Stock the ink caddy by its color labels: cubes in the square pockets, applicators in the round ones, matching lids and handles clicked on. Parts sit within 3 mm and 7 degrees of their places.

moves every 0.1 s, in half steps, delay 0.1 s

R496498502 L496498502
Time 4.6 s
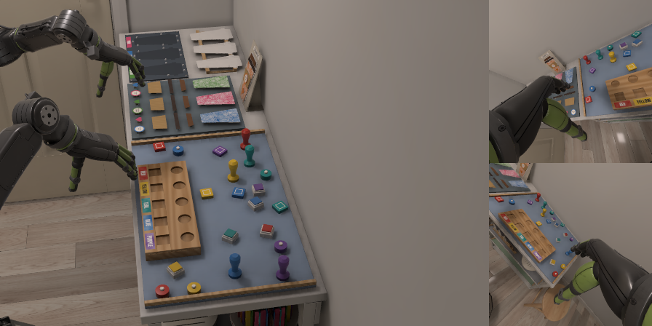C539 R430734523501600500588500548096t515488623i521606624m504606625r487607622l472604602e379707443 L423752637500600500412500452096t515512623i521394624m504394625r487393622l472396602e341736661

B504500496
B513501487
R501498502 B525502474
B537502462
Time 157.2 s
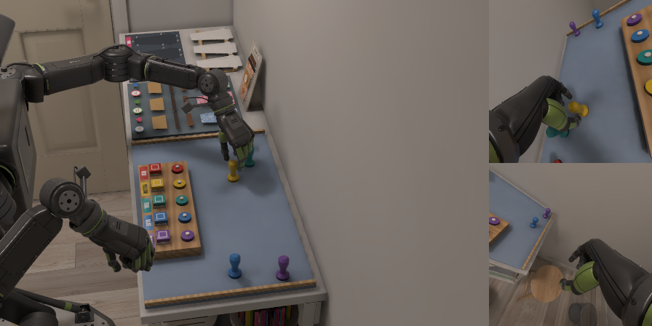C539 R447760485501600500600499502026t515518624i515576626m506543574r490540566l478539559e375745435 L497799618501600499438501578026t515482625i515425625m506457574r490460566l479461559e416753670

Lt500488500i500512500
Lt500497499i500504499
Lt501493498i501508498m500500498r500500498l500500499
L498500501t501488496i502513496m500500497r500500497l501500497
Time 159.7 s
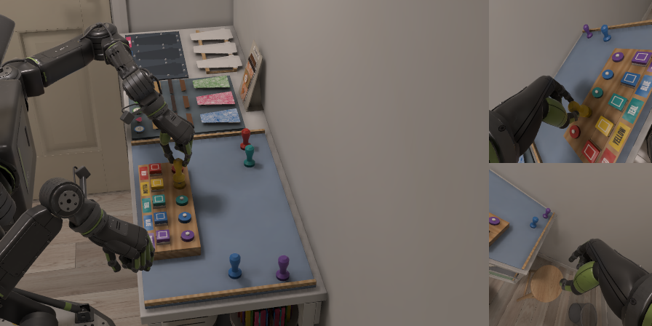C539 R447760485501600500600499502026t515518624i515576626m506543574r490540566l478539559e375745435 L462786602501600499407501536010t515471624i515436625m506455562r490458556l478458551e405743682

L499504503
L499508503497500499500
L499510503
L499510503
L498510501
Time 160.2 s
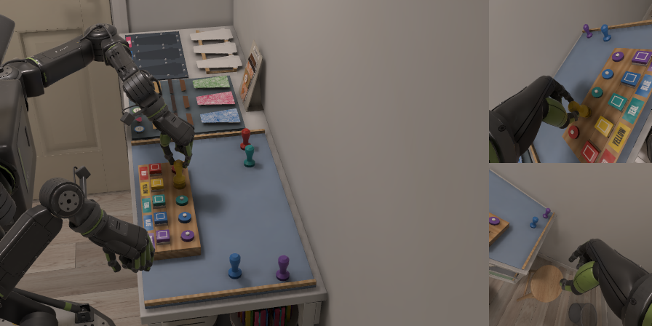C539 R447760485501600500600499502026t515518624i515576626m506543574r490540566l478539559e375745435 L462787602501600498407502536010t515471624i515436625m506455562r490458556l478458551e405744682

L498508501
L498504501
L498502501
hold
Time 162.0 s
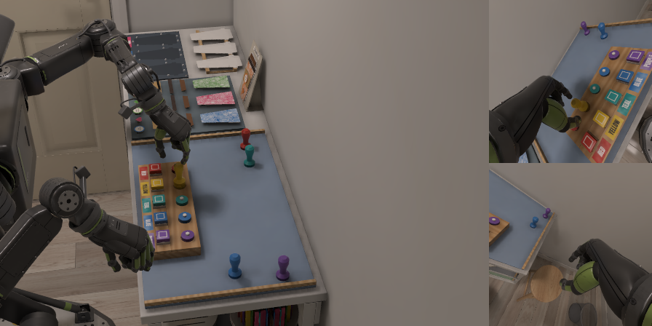C539 R447760485501600500600499502026t515518624i515576626m506543574r490540566l478539559e375745435 L458783604493600502407493536027t515482624i515424626m506457572r490460562l478460556e405739682

L493510505r500500502
L499516503r500500502
L497522503
L495530504i500499500r500499501
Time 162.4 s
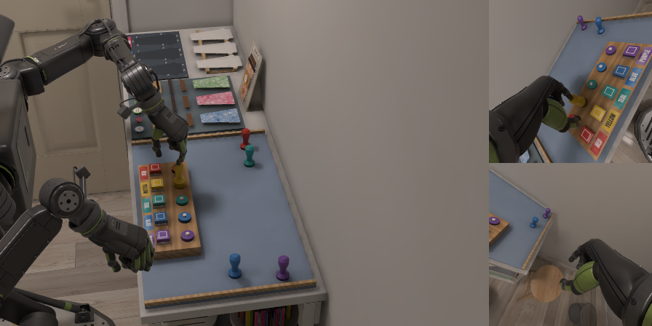C539 R447760485501600500600499502026t515518624i515576626m506543574r490540566l478539559e375745435 L456784604490599504407490536026t515482624i515426625m506457574r491460565l479461559e405739682

L493538505
L493540505i500497501
L494542507i500496502
Li500494502
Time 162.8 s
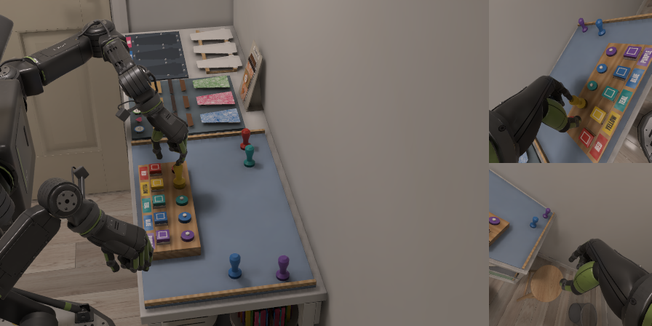C539 R447760485501600500600499502026t515518624i515576626m506543574r490540566l478539559e375745435 L456785604494600503407493536025t515482624i515428624m506457574r491460566l479461560e405741682

hold
Li499492503
Li499491503
L492536508
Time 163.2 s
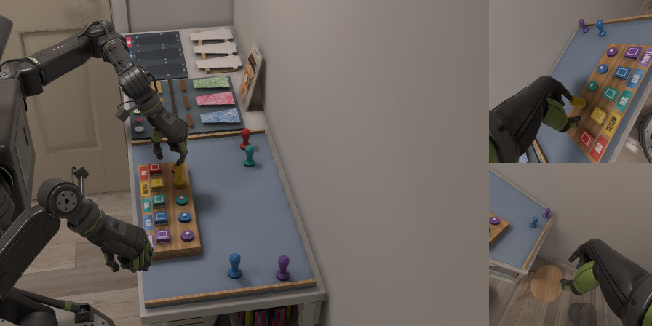C539 R446760485501600500600499502026t515518624i515576626m506543574r490540566l478539559e375745435 L456785604495600502407494536025t515482624i515429624m506457574r491460566l479461560e405741682

L492516508i500490502
L497494508i500490502e506480493
L508486508501498508500e506482493
L517486510502494504500
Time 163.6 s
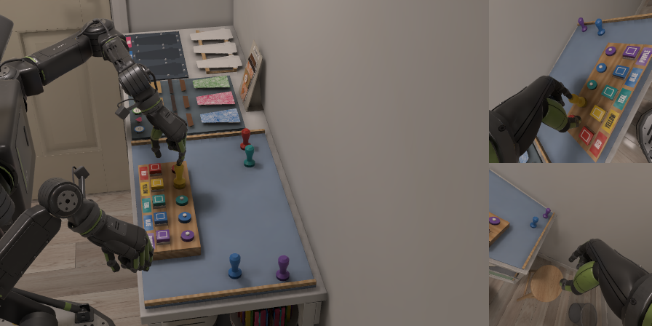C539 R447760485501600500600499502026t515518624i515576626m506543574r490540566l478539559e375745435 L455784604492600503407491536028t515482624i515421626m506457574r491460566l479461560e405739682

L532492519502490499500i500505499
L549500531501486497500i500507499
L566508541498482496500
L577514547498478495500i500502499
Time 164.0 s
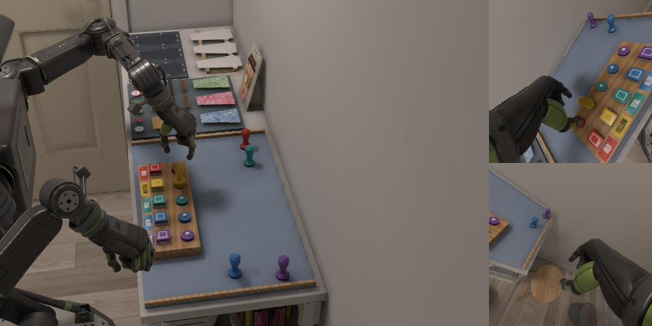C539 R447760485501600500600499502026t515518624i515576626m506543574r490540566l478539559e375745435 L465783609491600503404491528027t515482624i515423626m506457574r491460566l479461560e406739681

L580516548499476494500
L580514548499476494500e512502488
L580514548499476494500
L580514548501476493500
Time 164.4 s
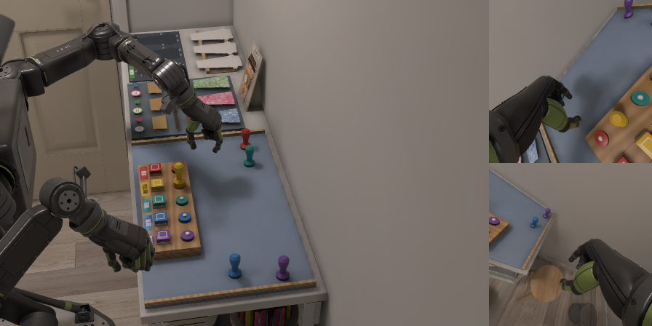C539 R447760485501600500600499502026t515518624i515576626m506543574r490540566l478539559e375745435 L480786618494600501401494513027t515482624i515424625m506457574r491460566l479461560e408741679

L577516547501476493500
L577516547499478492500
L569516542499480492500
L557514536499482494500
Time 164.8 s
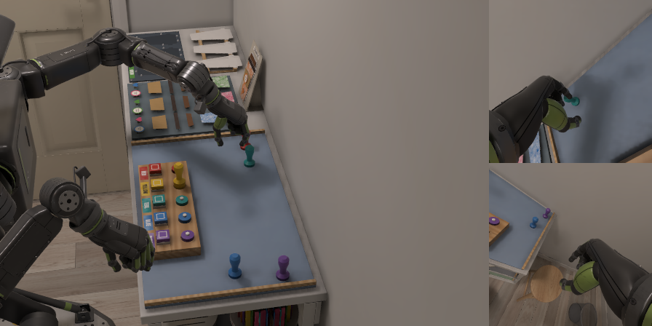C539 R447760485501600500600499502026t515518624i515576626m506543574r490540566l478539559e375745435 L498790629498600500400498495027t515482624i515424625m506457574r491460566l479461560e413743674

L539510524500488496500
L523508514501494497500
L510504509501496497500
hold
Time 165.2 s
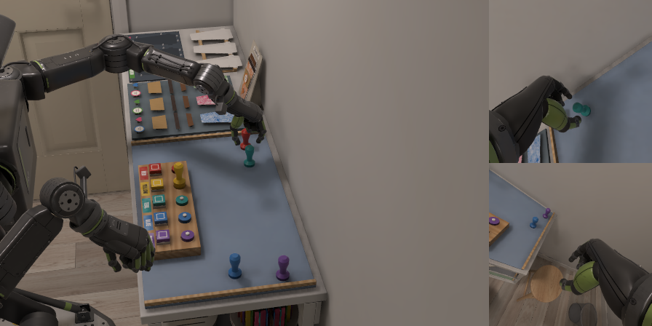C539 R447760485501600500600499502026t515518624i515576626m506543574r490540566l478539559e375745435 L508793634500600500401500486027t515482624i515424625m506457574r491460566l479461560e416746670

L499498503
hold
hold
L498508501
L500516500e503502497
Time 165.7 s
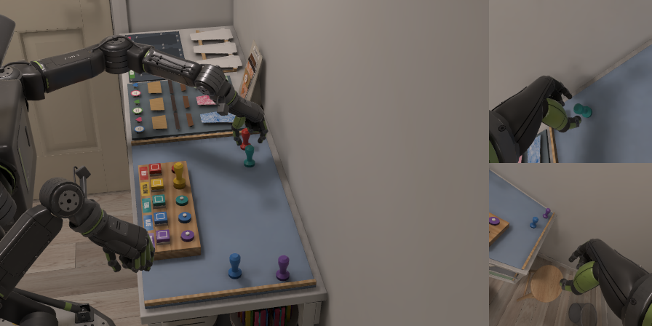C539 R447760485501600500600499502026t515518624i515576626m506543574r490540566l478539559e375745435 L509793635501600500401501485027t515482624i515424625m506457574r491460566l479461560e417746669

L498522501
L498522501
L496518502
L498508501
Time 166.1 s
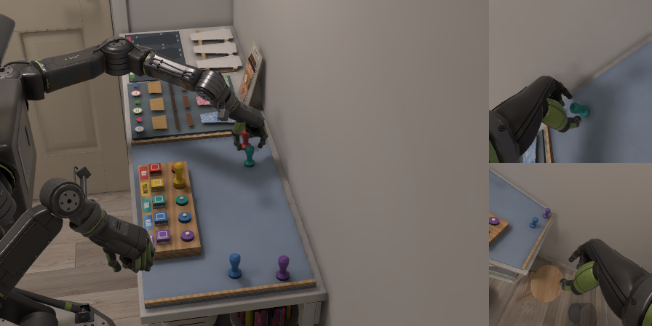C539 R447760485501600500600499502026t515518624i515576626m506543574r490540566l478539559e375745435 L509798634501600500401501485027t515482624i515424625m506457574r491460566l479461560e417747669

L498504501
hold
hold
hold
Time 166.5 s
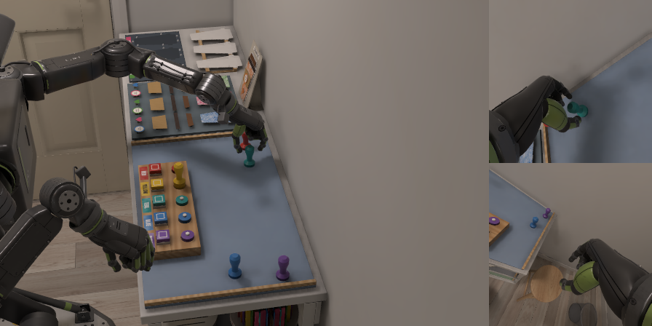C539 R447760485501600500600499502026t515518624i515576626m506543574r490540566l478539559e375745435 L509800634501600500401501485027t515482624i515424625m506457574r491460566l479461560e417748669

Lt500489500i500511500
hold
Lt500489500i500512500
Lt500499500i500502500
Lt501495498i501506498m500500499r499500499l500500499
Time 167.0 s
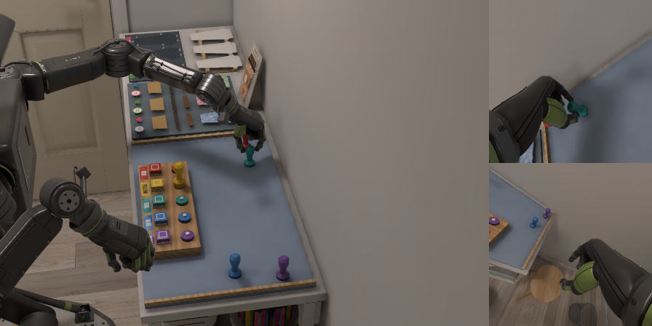C539 R447760485501600500600499502026t515518624i515576626m506543574r490540566l478539559e375745435 L509800634501600500401501485012t515472624i515435625m506457574r491460566l479461560e417748669

Lt501489497i502511497m500500497r499500497l500500497
Lt501486496i502513496l501500497
Lm500500497r500500497
L493494499i502513496m500500497r500500497l501499497
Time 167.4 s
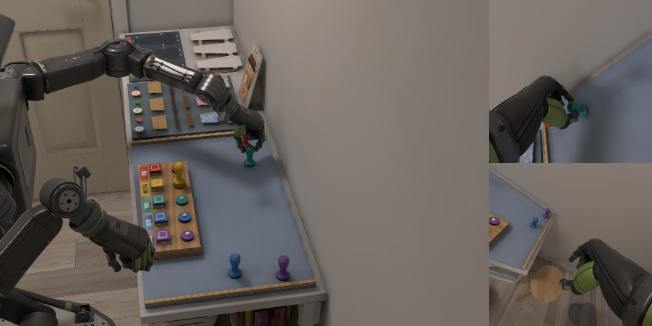C539 R447760485501600500600499502026t515518624i515576626m506543574r490540566l478539559e375745435 L509800634501600500401501485009t515471624i516437625m507457571r490460563l479461557e417748669

L488486492m500500497
L478480479m500500497r500500497l500500498
L463480461m500500497r500499497l500500498
L448480446
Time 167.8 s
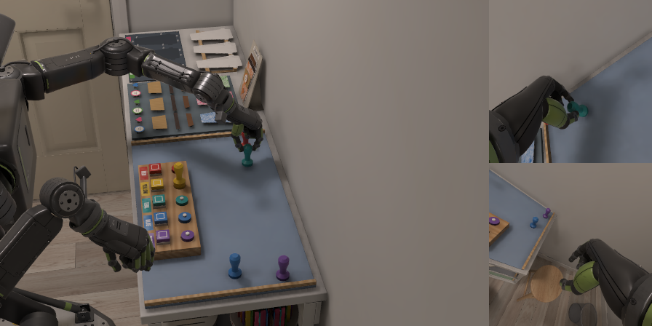C539 R447760485501600500600499502026t515518624i515576626m506543574r490540566l478539559e375745435 L507797632501600500401501485009t515471624i516437625m507457568r490460560l479460554e416747670

L437478436m500500497r500499498l500499498e496486506
L432476429e501482502
L428478427e506486493
L428478427m500499499r500499499l500499499e510488487
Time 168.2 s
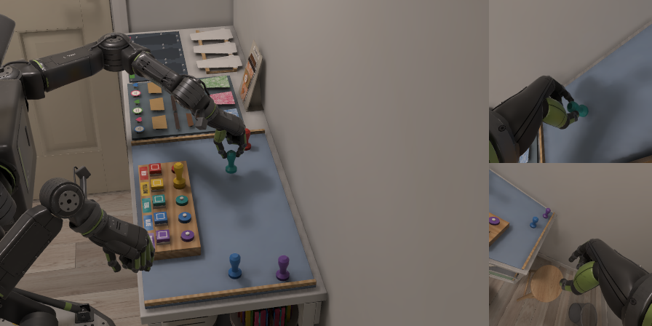C539 R447760485501600500600499502026t515518624i515576626m506543574r490540566l478539559e375745435 L492792616502600500401502485009t515471624i516437625m507457564r490459557l478459552e416744671

L428478427e513486481
L430480426e517486475
L430480426t502487496m500499499r499499499e519482470
L435482430
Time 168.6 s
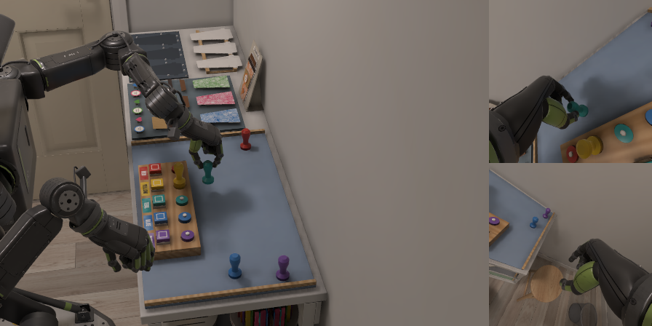C539 R447760485501600500600499502026t515518624i515576626m506543574r490540566l478539559e375745435 L479789601502600500401502484010t515471624i516437625m507456563r490458556l478459551e418742667

L441486441499500503500
L454488455
L470496472
L482500484
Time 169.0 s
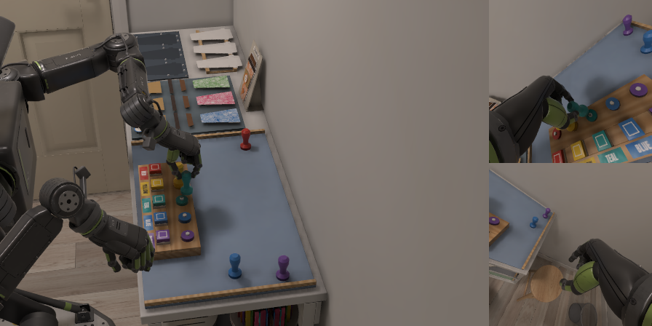C539 R447760485501600500600499502026t515518624i515576626m506543574r490540566l478539559e376746435 L466786588501600499401501484010t515471624i516437625m507455562r489457556l478458551e422739660

L490500493
hold
hold
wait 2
L498504501501500497500
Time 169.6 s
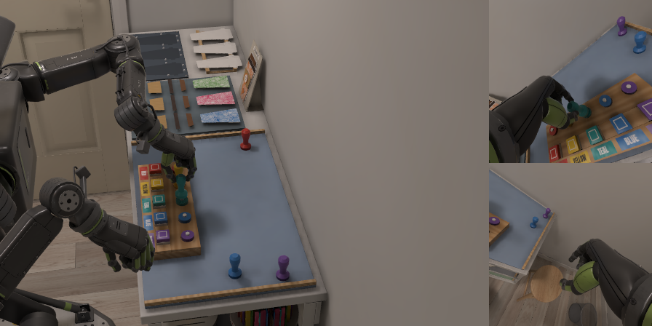C539 R447760485501600500600499502026t515518624i515576626m506543574r490540566l478539559e376746435 L464786585501600499401501485010t515471624i516437625m507455562r489457556l478458551e423739658

L496510502505502496500
L496512502
L499512503501500497500
L499510503
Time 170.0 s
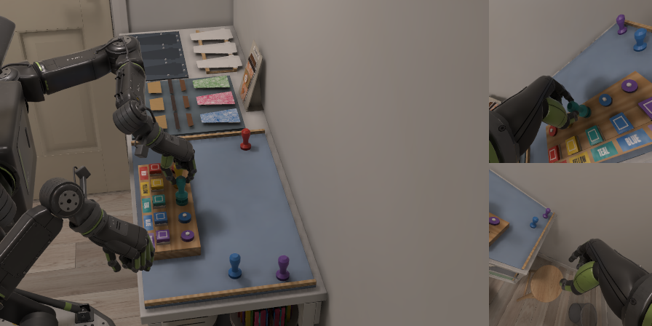C539 R447760485501600500600499502026t515518624i515576626m506543574r490540566l478539559e376746435 L464788585502600501401503485010t515471624i516437625m507455562r489457556l478458551e424740658

L499506503
L498504501
L498502501
hold
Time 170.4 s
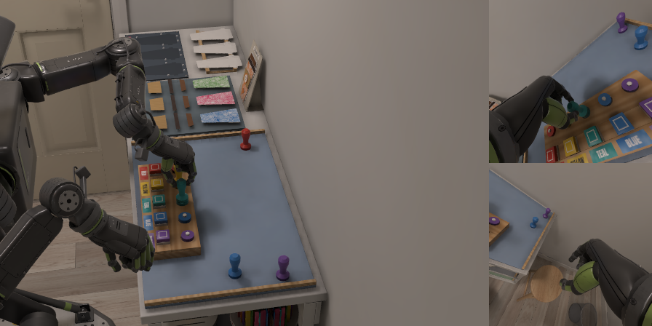C539 R447760485501600500600499502026t515518624i515576626m506543574r490540566l478539559e376746435 L464790585503600501401504485010t515470624i516437625m507455562r489457556l478458551e424741658

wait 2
Lt501494499i501507499
Lt500500501i500501500
L499498503t500502500i500498500
L499496503t500504500i500496500
L499482503t500509500i500490500m500501503r500501502l500501501
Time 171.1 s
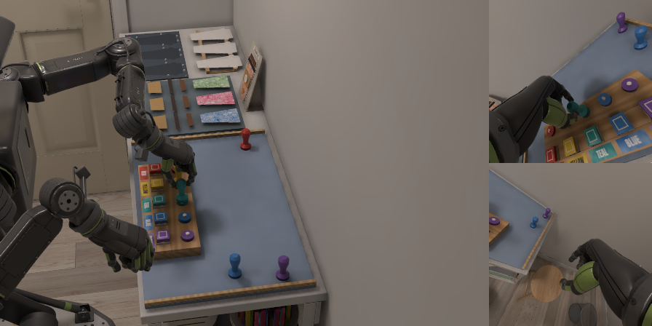C539 R447760485501600500600499502026t515518624i515576626m506543574r490540566l478539559e376746435 L464790586503600501401503485013t515472624i516435625m507455562r489457556l478458551e424741658

L496468502499500503500t500509500i500491500m500501506r501503503l500501504
L487466499498500510500t500506500r500502506l500501503
L478474499496500515500m500500506r500501504l501501505
L473484499497500519500m500500506r500500503l501500503
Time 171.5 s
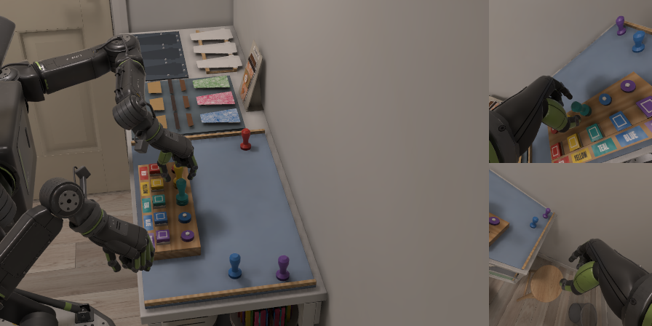C539 R447760485501600500600499502026t515518624i515576626m506543574r490540566l478539559e376746435 L462784585498600500401498485025t515481624i516425625m507456568r490460560l478460554e423739658

L473492499497500519500r500500502l500500503e500488500
L482502499r500500502l500500502e501496497
L495508502497500503500r500500502e500504500
L497516503m499500501r500500502
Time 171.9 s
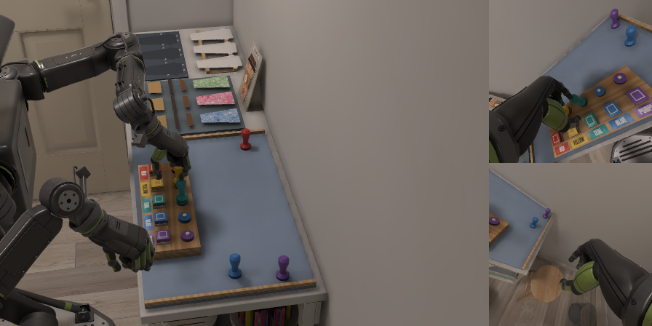C539 R447760485501600500600499502026t515518624i515576626m506543574r490540566l478539559e375745435 L458784585488599498402488485026t515482624i516425625m507456573r490460563l478460558e423737658

L496520502i499499500r500500502l501500501
L496528502
L495534502i499496501l501501501
L493538503502500505500i499495501
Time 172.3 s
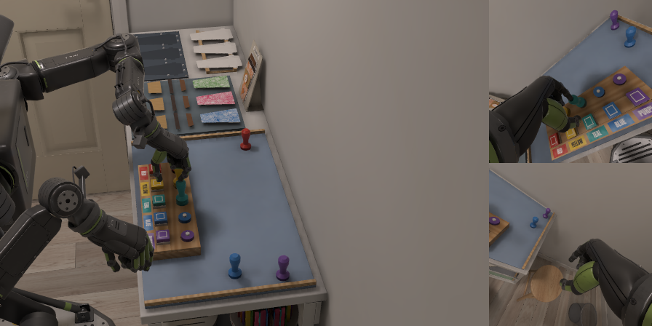C539 R447760485501600500600499502026t515518624i515576626m506543574r490540566l478539559e375745435 L458785584491600497402491485024t515482624i515429624m506456574r490460566l479460559e423739658

L493540503i499493502
L493540503i499492503
Li499491503
Li499490503
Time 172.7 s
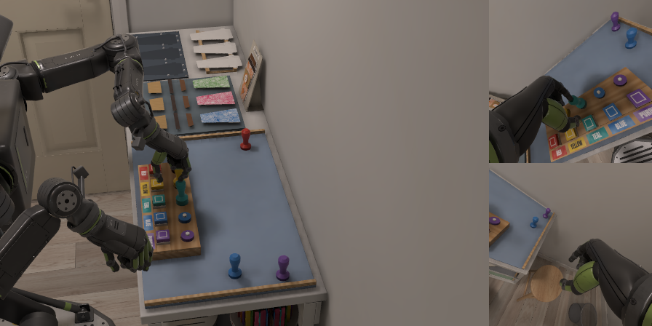C539 R446759485501600500600499502026t515518624i515576626m506543574r490540566l478539559e375745435 L458785584493600497401493485024t515482624i515429624m506456574r490460566l479461560e423739658

Li499489503
L492536506i499488503
L493514505i500488503
L499494507i500488502
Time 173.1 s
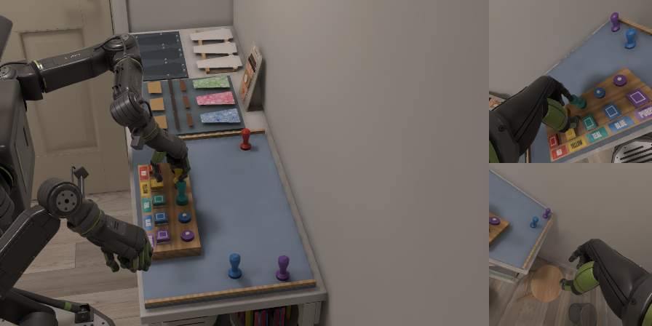C539 R446760485501600500600499502026t515518624i515576626m506543574r490540566l478539559e375745435 L458784584493600497401492485025t515482624i515426626m506456574r490460566l479461560e423739658

L505486511
L511486519500500504500
L522488536500500500500i500505499
L534492553501500497500i500508498
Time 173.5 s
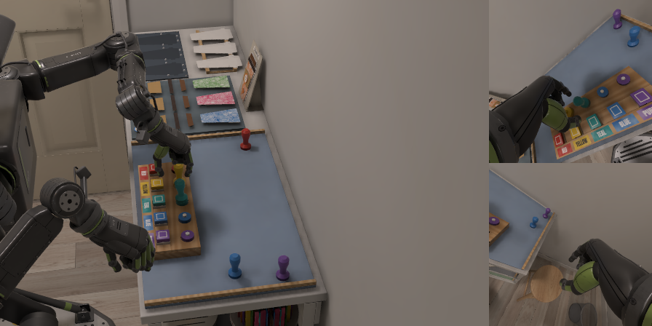C539 R447760485501600500600499502026t515518624i515576626m506543574r490540566l478539559e375745435 L460782587489599498402488485031t515482624i515416627m506456574r490460566l479461560e423738659

L546496569500500496500
L552500580500500496500i500504499
L554502583500500496500e469502544
L557502584500500496500i500501500
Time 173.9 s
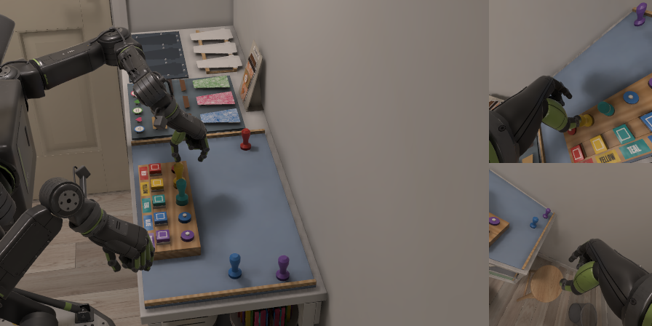C539 R447760485501600500600499502026t515518624i515576626m506543574r490540566l478539559e375745435 L472782605492600498401491485026t515482624i515424625m506456574r490460566l479461560e415739671

L557500584500500496500
L554504583499500494500
L554504583501498493500
L557506584502498495500
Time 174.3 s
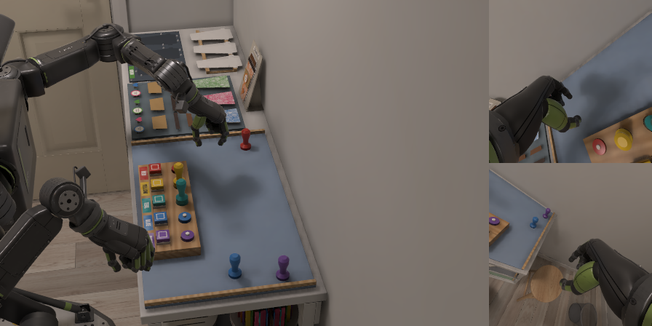C539 R447760485501600500600499502026t515518624i515576626m506543574r490540566l478539559e375745435 L483783621495600499401495485026t515481624i515424625m506456574r490460566l479461560e411740676

L556508582500500496500
L554510583499500494500
L554512583499500494500e492506506
L552516580502500495500
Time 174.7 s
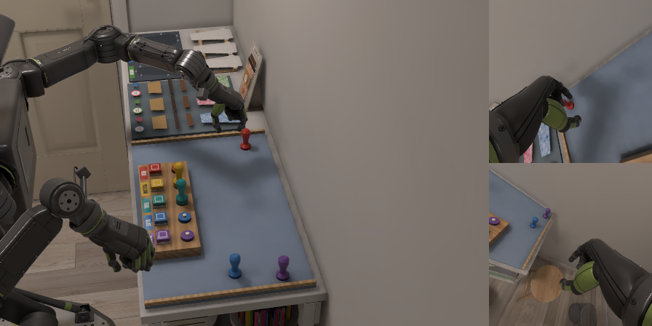C539 R447760485501600500600499502026t515518624i515576626m506543574r490540566l478539559e375745435 L496785639498600499401498485026t515481624i515424625m506456574r490460566l479461560e409743679

L546520569502500495500
L538526556500500496500
L522524534
L506522515
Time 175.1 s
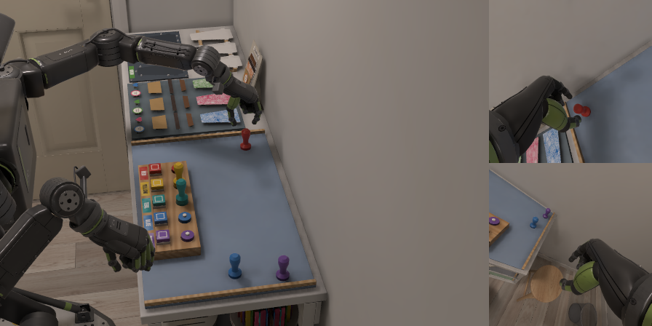C539 R447760485501600500600499502026t515518624i515576626m506543574r490540566l478539559e375744435 L506790653500600499401500485026t515481624i515424625m506456574r490460566l479461560e409745678

L500512504
L499504503
hold
L498500501
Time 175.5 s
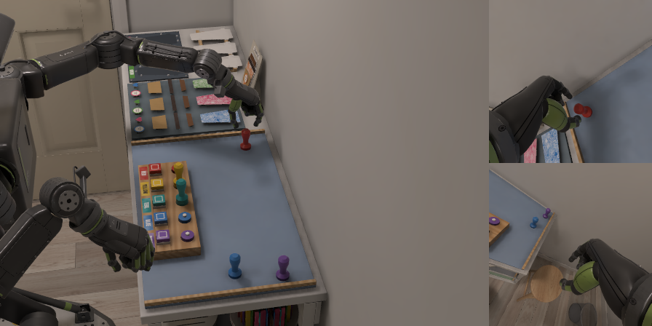C539 R447760485501600500600499502026t515518624i515576626m506543574r490540566l478539559e375744435 L506793654501600500401501485026t515481624i515424625m506456574r490460566l479461560e409747678

hold
hold
hold
L497506499501500497500
L499514498
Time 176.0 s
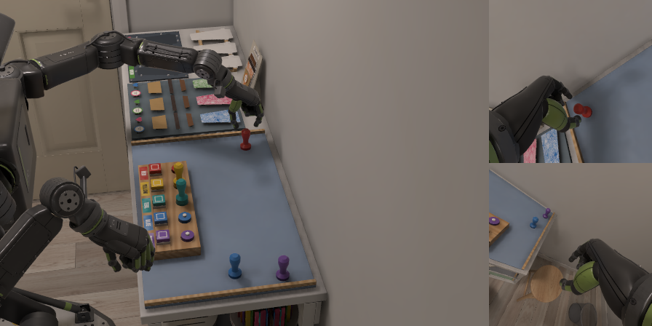C539 R447760485501600500600499502026t515518624i515576626m506543574r490540566l478539559e375744435 L506793654501600500401501485026t515481624i515424625m506456574r490460566l479461560e410747678

L498522501
L498524501
L498520501
L498510501
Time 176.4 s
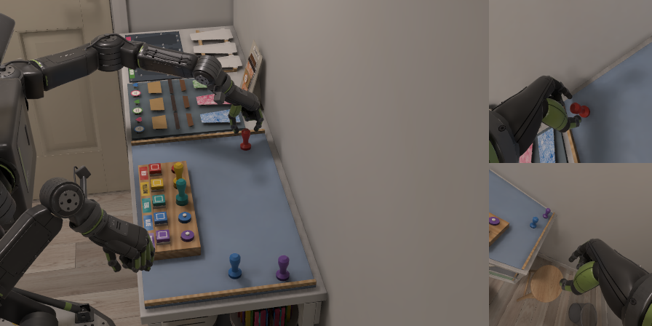C539 R447760485501600500600499502026t515518624i515576626m506543574r490540566l478539559e375744435 L507798654502600500401502485026t515481624i515424625m506456574r490460566l479461560e409750678

L498504501
hold
hold
hold
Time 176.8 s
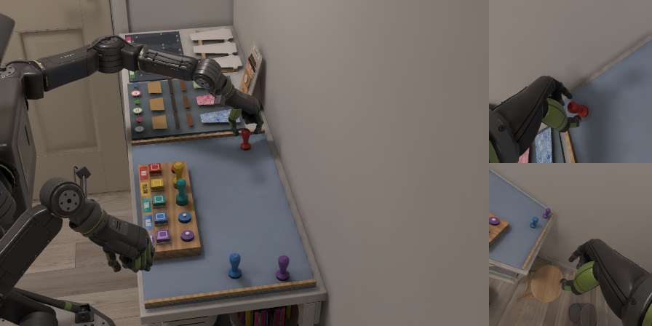C539 R447760485501600500600499502026t515518624i515576626m506543574r490540566l478539559e375744435 L507800654502600500401502485026t515481624i515424625m506456574r490460566l479461560e409750678

Lt500489500i500511500
hold
Lt500489500i500512500
Lt500500499i500502500
Lt500496499i500506499m500500499r500500499l500500499
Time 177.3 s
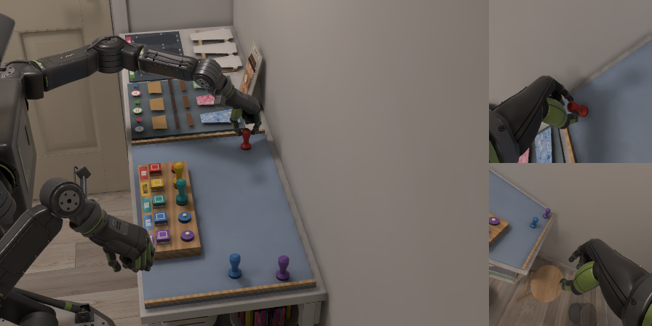C539 R447760485501600500600499502026t515518624i515576626m506543574r490540566l478539559e375744435 L507800654502600500401502485011t515472624i515434625m506456574r490460566l479461560e409750677

Lt501490497i502510496m501500497r500500497l500500497
Lt501487497i502512496l501500497
Lm500500497r500500497
L496492500t501486497i501511497m500500497r500500497l501499497
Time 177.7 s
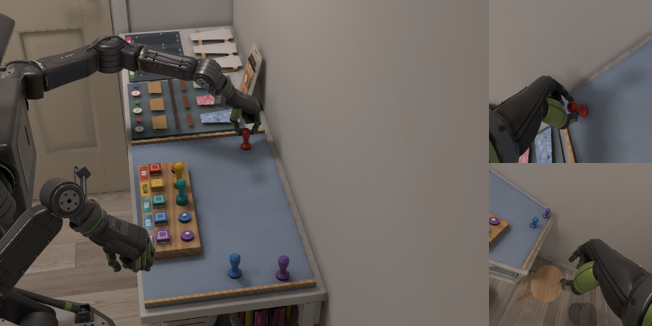C539 R447760485501600500600499502026t515518624i515576626m506543574r490540566l478539559e375744435 L507800654502600500401502485010t515471624i516437625m507456572r490460563l479461557e409750677

L492482497m500500497
L480472489i501512497m500500497r500500497l500500498
L464470477t501488496m500500497r500499497l500500498e488482516
L447472464e481480521
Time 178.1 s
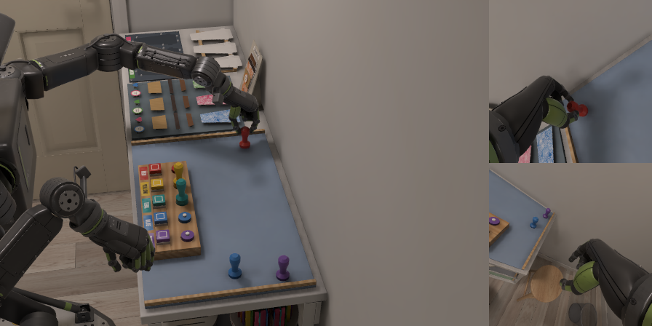C539 R447760485501600500600499502026t515518624i515576626m506543574r490540566l478539559e375744435 L505797653502600500401502485009t515470624i515436625m507456568r490460560l479460554e408749679

L433476451i502513496m500500497r500499498l500499498
L426476445
L424478446499500503500
L424480446t501488497m500499498r500499499l500499499
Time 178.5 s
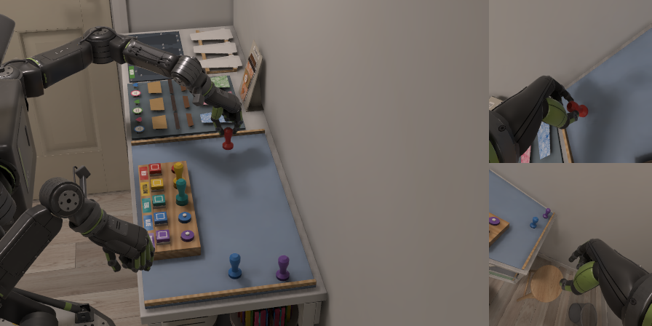C539 R447760485501600500600499502026t515518624i515576626m506543574r490540566l478539559e375745435 L492791643502600500401502485009t515470624i515436625m507456565r490459557l479460552e403746684

L423480444
L423482444e492488508
L423484444r499499499e498486501
L427486449e503488497
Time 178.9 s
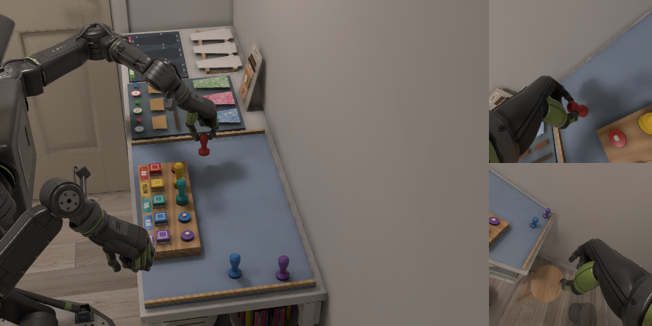C539 R447760485501600500600499502026t515518624i515576626m506543574r490540566l478539559e375745435 L475787630502600500401502485010t515471624i515436625m507455563r490459557l478459551e400744686

L436488454
L452494464
L468498477
L482502488
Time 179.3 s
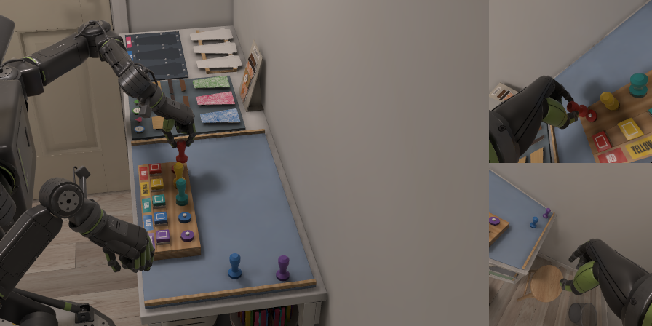C539 R447760485501600500600499502026t515518624i515576626m506543574r490540566l478539559e375745435 L461785620502600500401502485010t515471624i515436625m507455563r490458556l478459551e401743686

L491500495
hold
hold
hold
